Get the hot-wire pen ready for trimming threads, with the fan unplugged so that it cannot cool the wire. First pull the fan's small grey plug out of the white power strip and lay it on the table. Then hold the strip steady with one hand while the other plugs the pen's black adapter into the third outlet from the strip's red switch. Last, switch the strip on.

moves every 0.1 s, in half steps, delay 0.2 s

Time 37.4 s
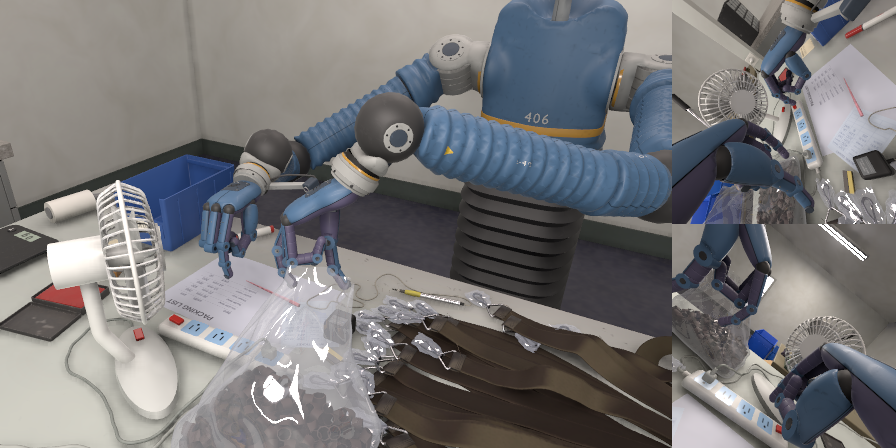C527 R461614416491585447461448424000t522547590i515542642m506535580r491531571e475625577 L495602399503598481599494486037t515496643i515422642m506465580r492469571e629575437

R494548483 L460534505496528496500e432478543
R500536496 L470526504496524497500e441478539
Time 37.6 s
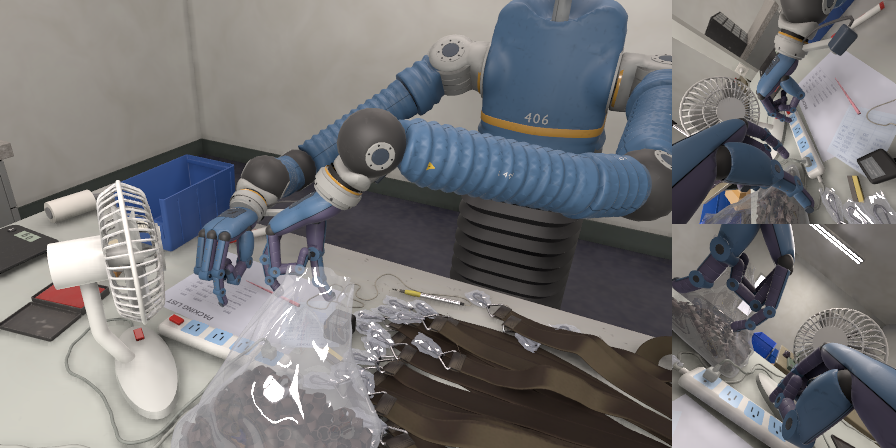C527 R459622410491584446461447425000t522547590i515542642m506535580r491531571e478627574 L490607400502598479596493474037t515496643i515422642m506465580r492469571e623575441

R503526501 L479520504497518499500e452484533
R503514501 L489508501498510501500
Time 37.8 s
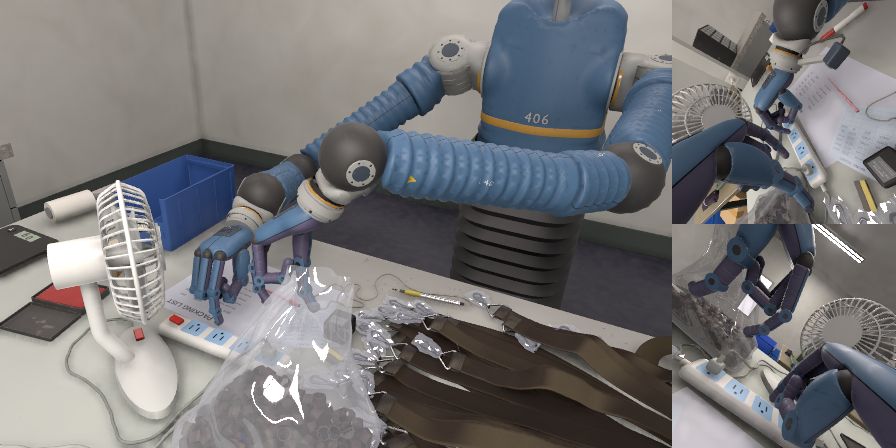C527 R458628409491583446461447425000t522547590i515542642m506535580r491531571e479629574 L484612400501597478592490463037t515496643i515422642m506465580r492469571e618572444

R503504501 L498502501
hold
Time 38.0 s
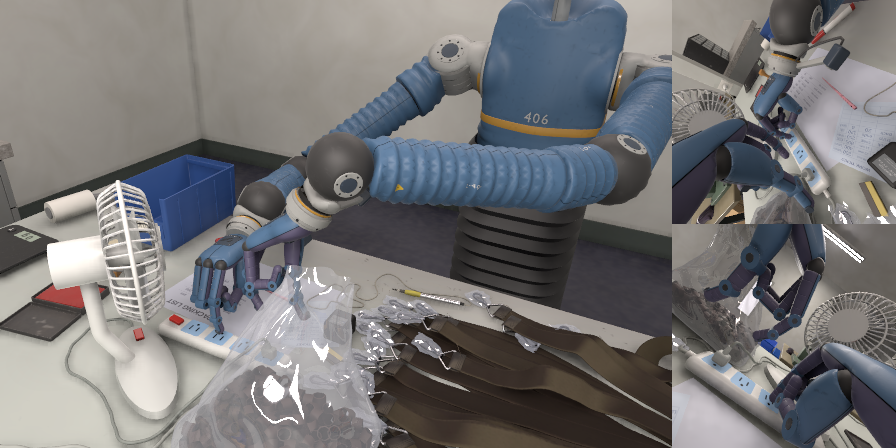C527 R458630409490583445461446425000t522547590i515542642m506535580r491531571e480630574 L483613400500597477591490459037t515496643i515422642m506465580r492469571e615571446

hold
hold
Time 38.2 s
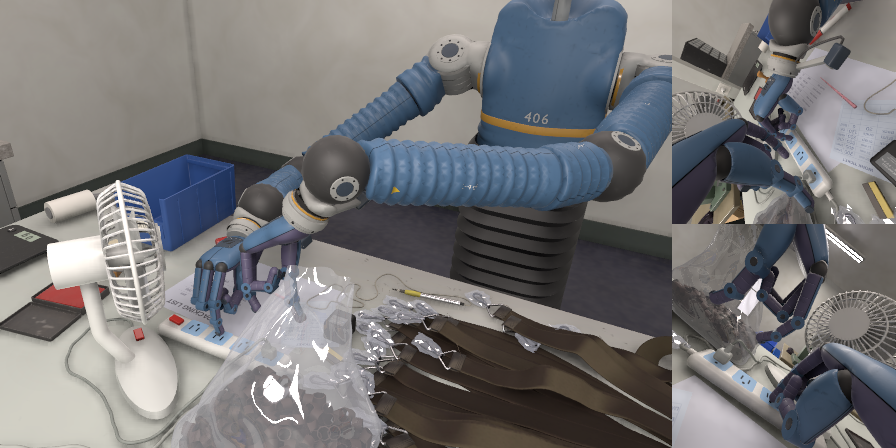C527 R458630409490583445461446425000t522547590i515543642m506535580r491531571e480630574 L483613400500597477591490459037t515496643i515422642m506465580r492469571e615571446

Ri500499500
hold
L505492502
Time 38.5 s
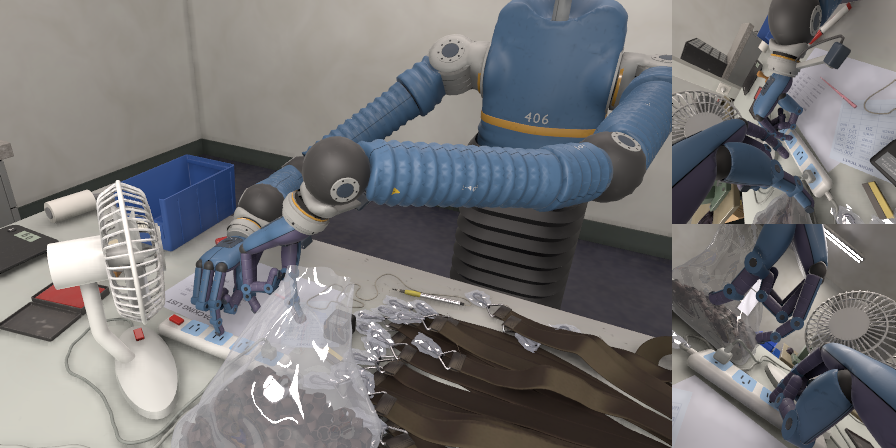C527 R458630409490583445461446425000t522547590i515542642m506535580r491531571e480630574 L482613400500597477591490459037t515496643i515422642m506465580r492469571e615571446

L506490504
hold
Ri500499501
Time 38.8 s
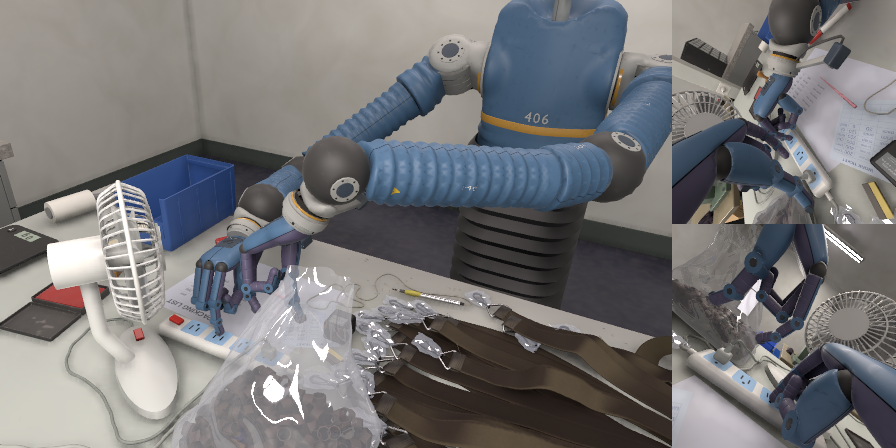C527 R458630409490583445461446425000t522547590i515542642m506535580r491531571e480630574 L483613400500597477591490459037t515496643i515422642m506465580r492469571e616571445

L503496501
Ri500499500 Lt499499500i500501500
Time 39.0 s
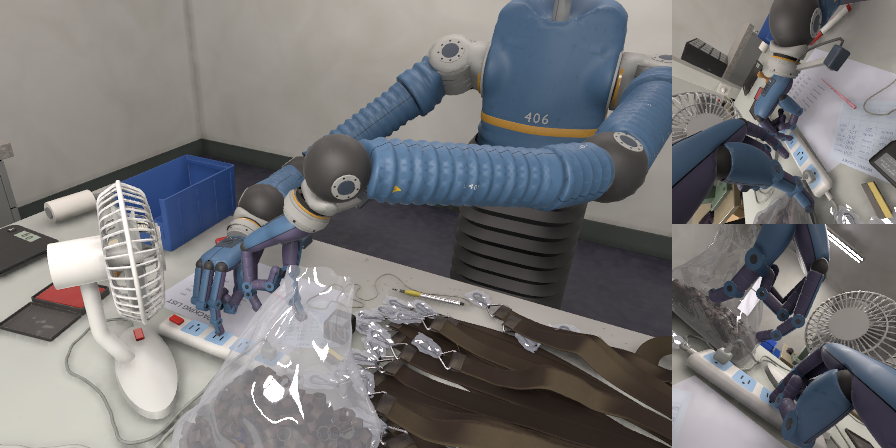C527 R458630409490583445461446425000t522547590i515542642m506535580r491531571e480630574 L483613400500597477591490459037t515496643i515422642m506465580r492469571e616571445

R502506499 L498508496t499496500i500504500e477494516
R502510499 L493522490t499495501i500505500e467490523
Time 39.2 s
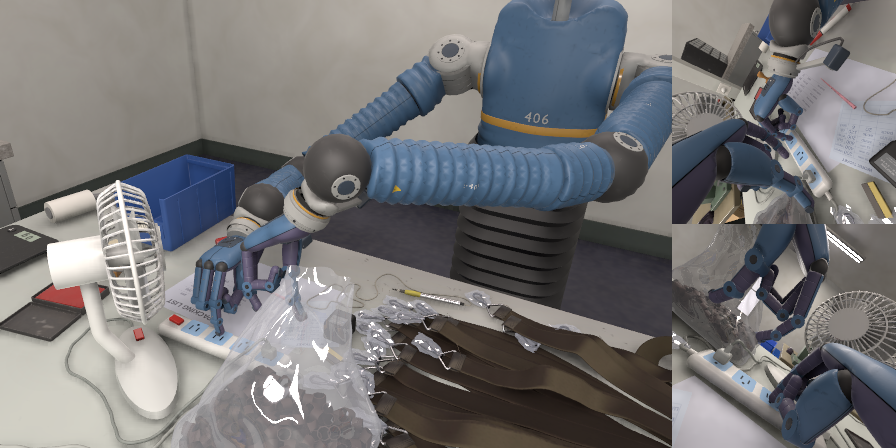C527 R458630409490583445461446425000t522547590i515542643m506534580r491531571e480630574 L483613400500597477591490459037t515496643i515422642m506465580r492469571e615571445

R503512501500500500500 L490534485t499495500i500505500m500501500e459490530
R503516501 L490540485t499495500i500505500e454494534
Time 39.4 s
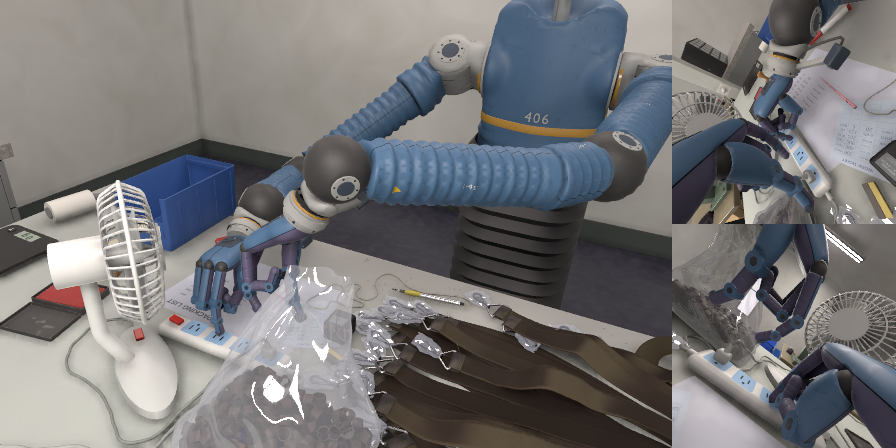C527 R458630409490583445461446426000t522547590i515542642m506535580r491531571e480630574 L482614399500597477591490459034t515493644i515424642m506465580r492469571e614570447

R502520499 L494538487i500505500e460498531
R501524497 L497532495498502501500t499495500i500505500e470500524
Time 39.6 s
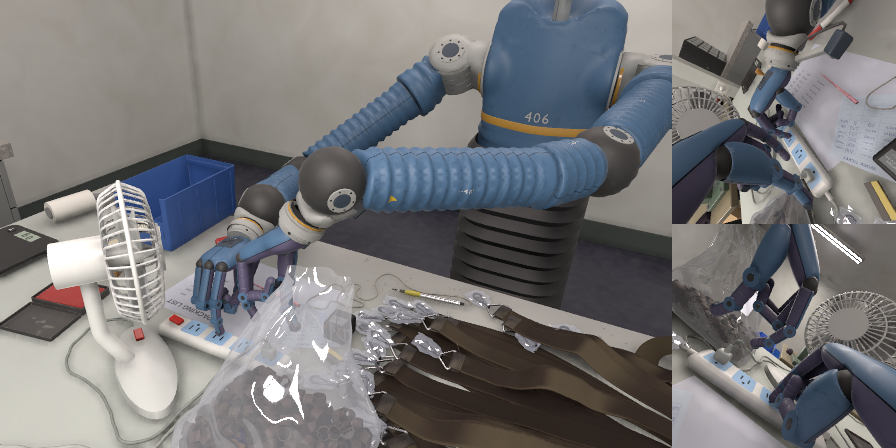C527 R458630409490582444461445426000t522547590i515543643m506535580r491531571e480631575 L480620397500597477591490459029t515490644i515428642m506465580r492469571e611569449

L501530497t499495500i500505500e477508521
L502526499500500500500t499495500i500505500
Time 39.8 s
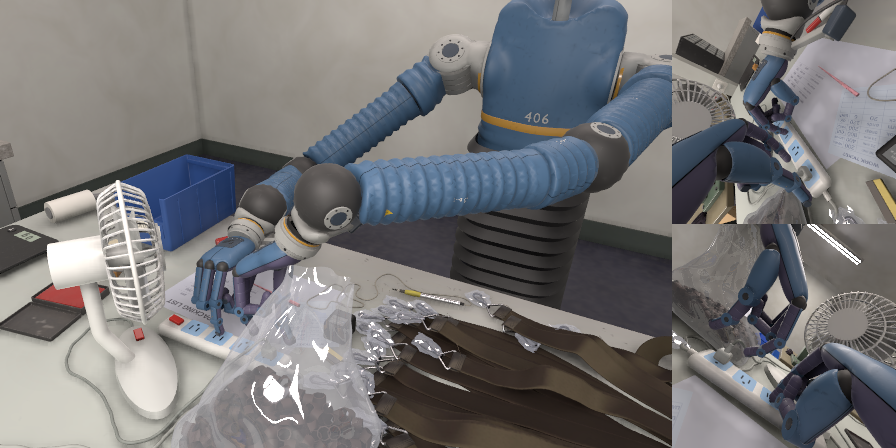C527 R458630409490582444461445426000t522547590i515543643m506535580r491531571e480631575 L480623397500597477591490459026t515489644i515431642m506464580r492469571e609569451

R501524497 L501518502t499495500i500505500
Ri500497499 L503504501t499495500i500505500
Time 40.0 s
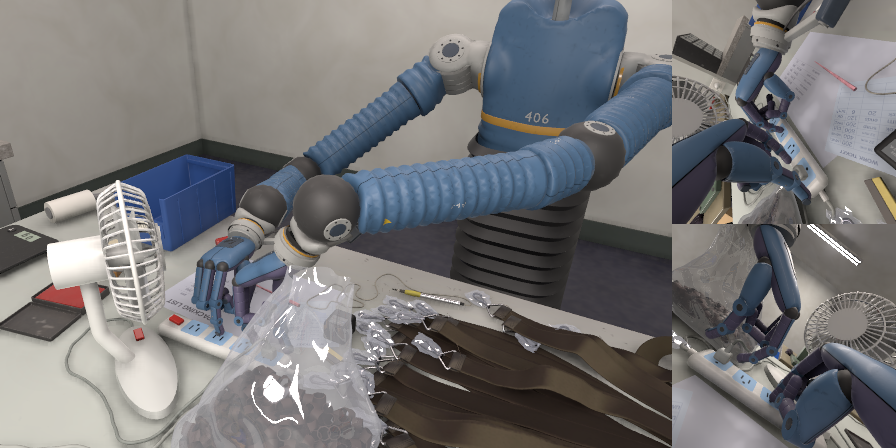C527 R458630409490582444461445426000t522547590i515543643m506535580r491531571e480631575 L480627396500597477590490459021t516486644i515435642m506464580r492469571e608570451

Lt499495500i500505500
Lt499495500i500505500
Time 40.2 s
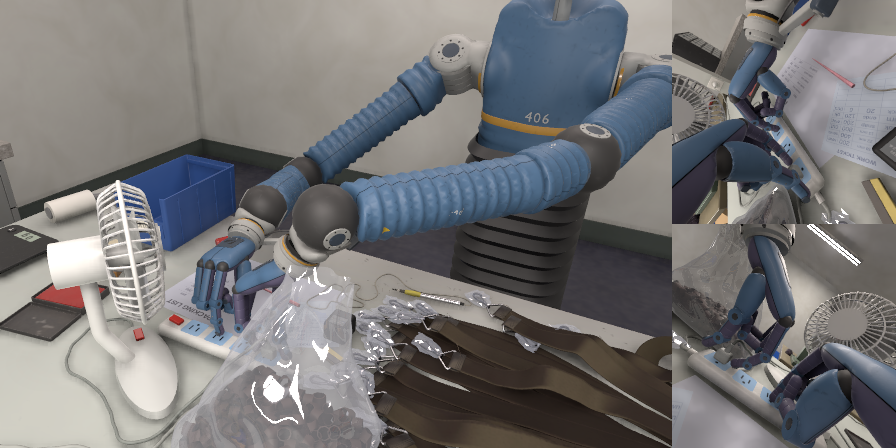C527 R458630409490582444461445426000t522547590i515543642m506535580r491531571e480631575 L479628396500597477590490459018t516484644i515438642m506464580r492469571e607571452

Lt499495500i500501500
Lt499495500
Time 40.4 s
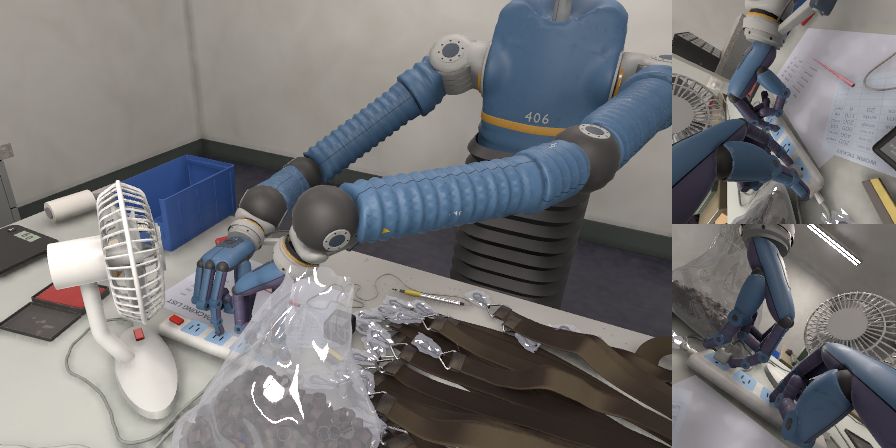C527 R458630409490582444461445426000t522547590i515543642m506535580r491531571e480631575 L479628396500597477590490459016t516482644i515439643m506464580r492469571e608571452

Lt498495500
Ri501496499 Lt498495500
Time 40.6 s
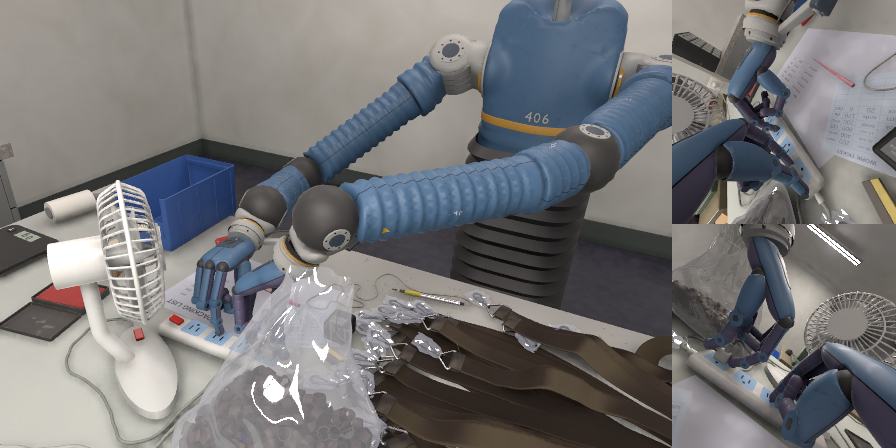C527 R458630409490582444461445426000t522547590i515543642m506535580r491531571e480631575 L480628396500597477590490459012t516479645i515439643m506464580r492469571e608571452

Lt499490500i501511496m500501499r500500499
Lt500475499i503525489m500501496r500500496
Lt502460495i505536481m500500496
Ri500496499 Lt502458494i505536480m501500496r500500496
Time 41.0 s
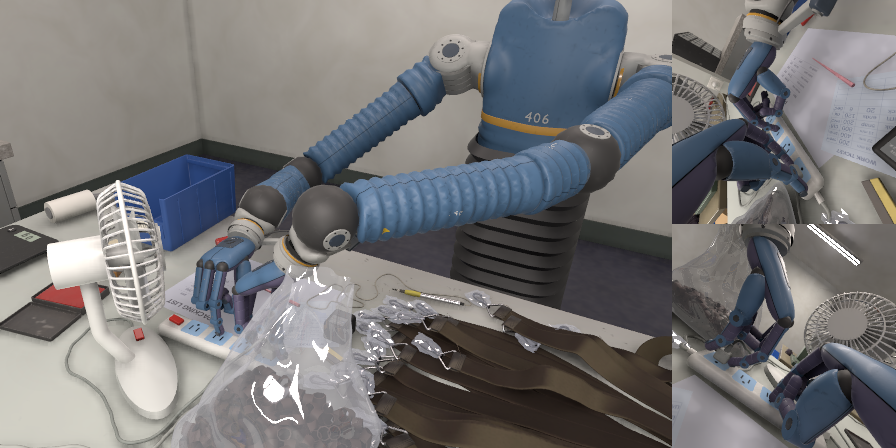C527 R458630409490582444461445426000t522547590i516543642m506535580r491531571e480631575 L479628396500597477590490459009t516477645i515442642m506464578r492468568e608571452

Lt502457494i505537480m501500496r500499496
hold
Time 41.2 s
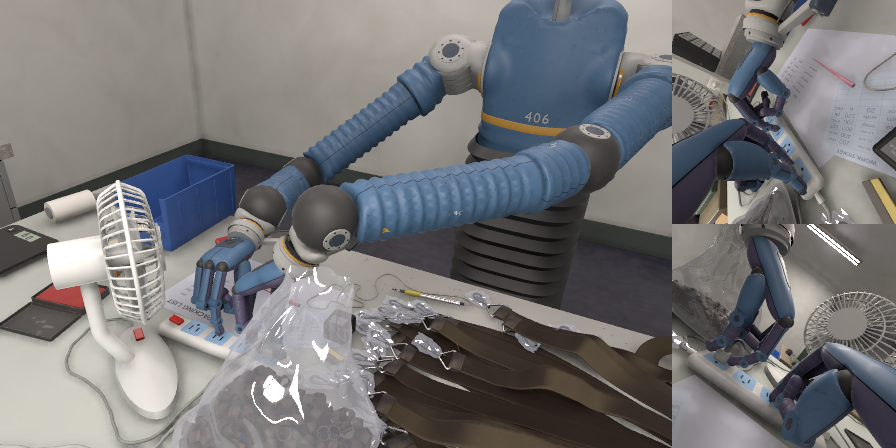C527 R458630409490582444461445426000t522547590i516543642m506535580r491531571e480631575 L480628396500597477590490459008t516476645i515442642m506464577r492468567e608571452

Ri500495499 Lt503459494m500500496r500499497
Lr500499497
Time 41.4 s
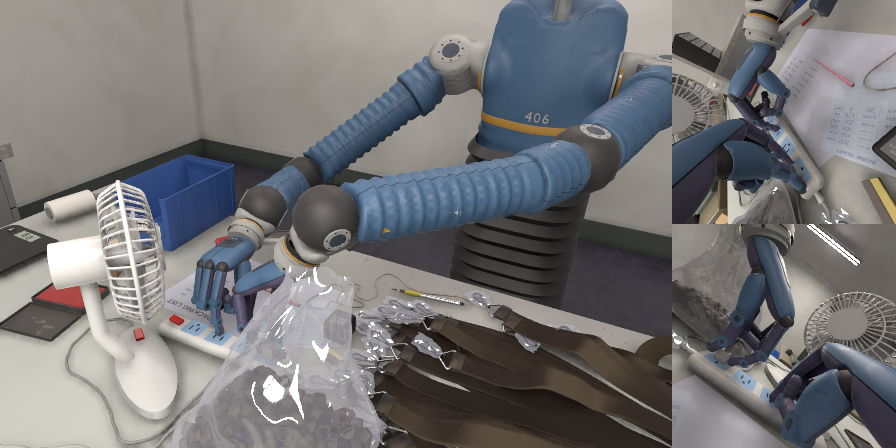C527 R458630409490582444461445426000t522547590i515543642m506535580r491531571e480631575 L480628396500597477590490459007t516474645i515441642m506463577r492467564e608571452

hold
L502492504m501500496r500499497
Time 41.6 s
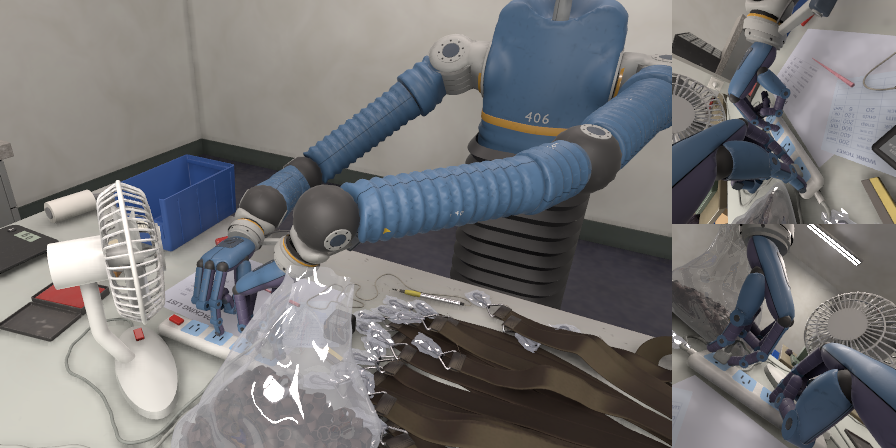C527 R458630409490582444461445426000t522547590i515542643m506535580r491531571e480631575 L480628396500597477590490458007t516474645i515441642m506463576r492467562e608571452

L502484504
L501476502m500500496r499499498
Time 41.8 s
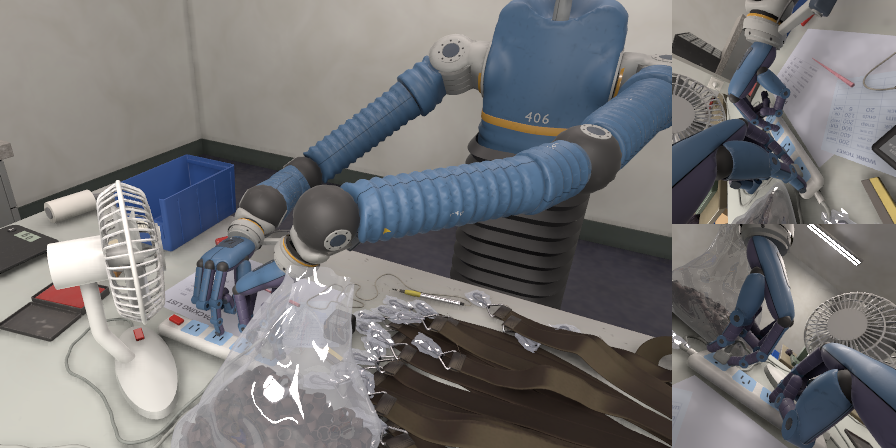C527 R458630409490582444461445426000t522547590i515542643m506534580r491531571e480631575 L480628396500597477590490459007t516474645i515441642m506463575r491466560e608571451

L502468504
L504460503i505539479r500498499
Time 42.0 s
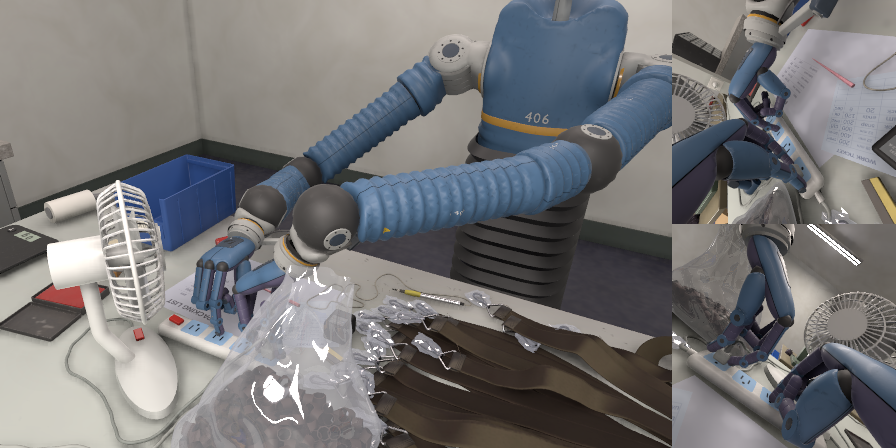C527 R458630409490582444461445426000t522547590i515542643m506534580r491531571e480631575 L480627396500597477590490458007t516474645i515440642m506463575r491466559e608570451

L506466499m501500496
L504476500
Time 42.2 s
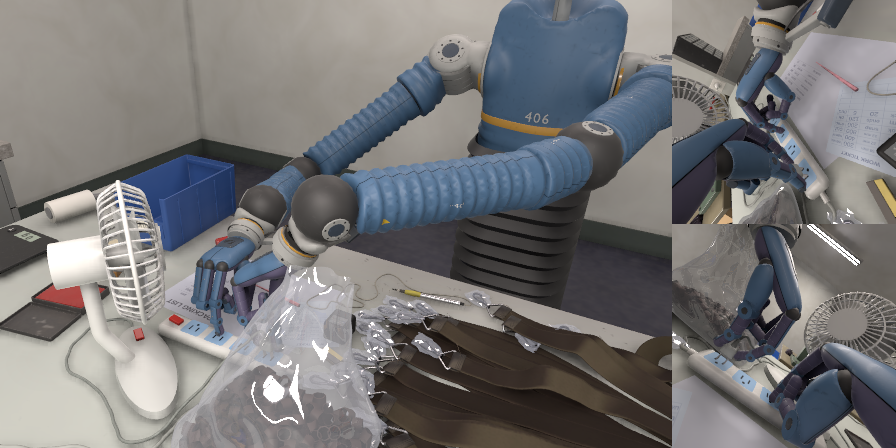C527 R458630409490582444461445426000t522547590i515543643m506534580r491531571e480631575 L479623396500597477590490458007t516473645i515440643m506463573r491465558e608568451

Ri501494498 L503488501
hold
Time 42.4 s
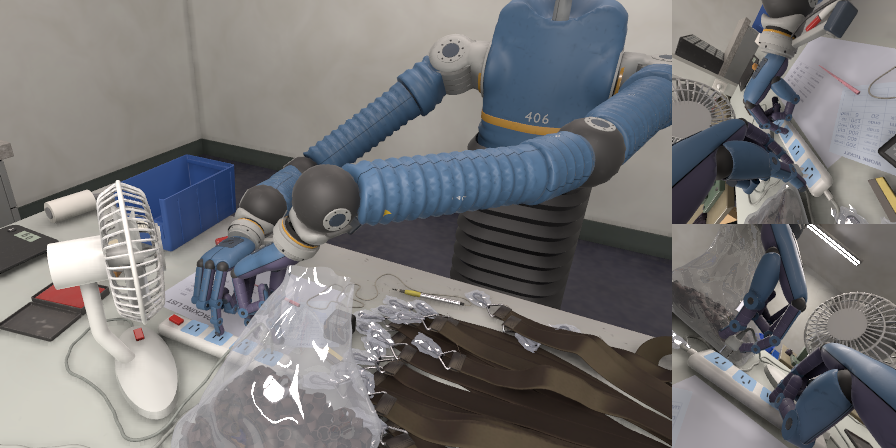C527 R458630409490582444461445426000t522547590i515543643m506534580r491531571e480631575 L480620396500597477590490459007t516473645i515440643m507463572r491464558e608567451

hold
hold
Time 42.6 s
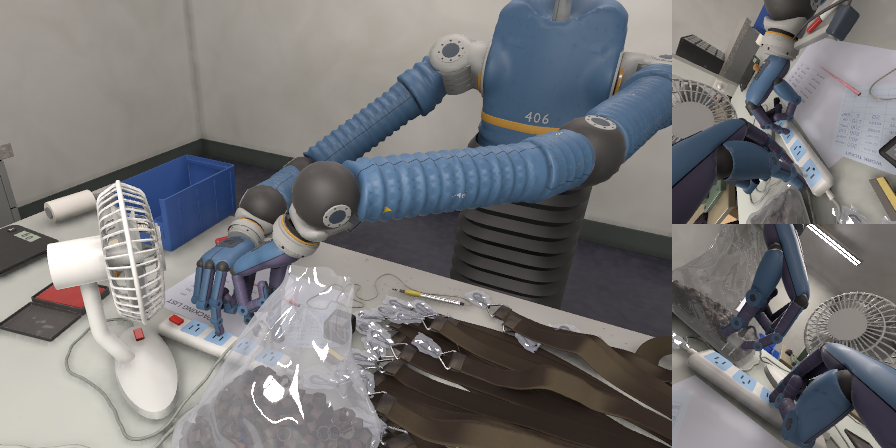C527 R458630409490582444461445426000t522547590i515542643m506534580r491531571e480631575 L479620396500597477590490459007t516473645i515440643m507463572r491464558e608567451

hold
Ri501494497
L504500500
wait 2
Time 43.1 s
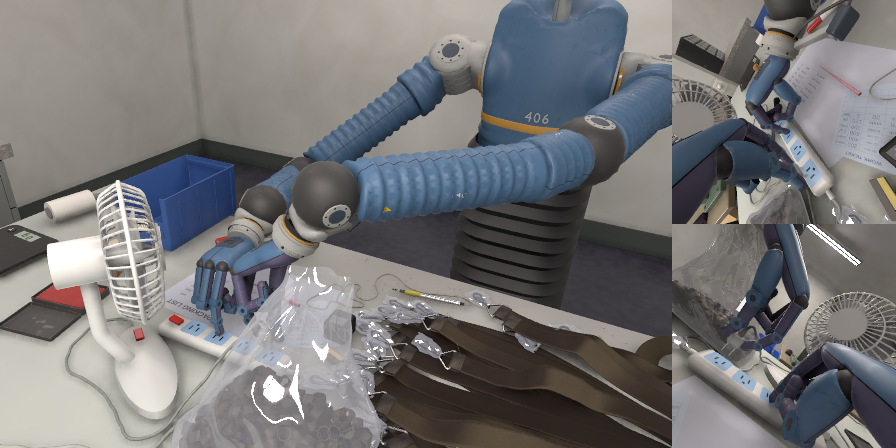C527 R458630409490582444461445426000t522547590i515543642m506535580r491531571e480631575 L479620396500597477590490459007t517473645i515440643m507463572r491464558e608567451

hold
L519498511
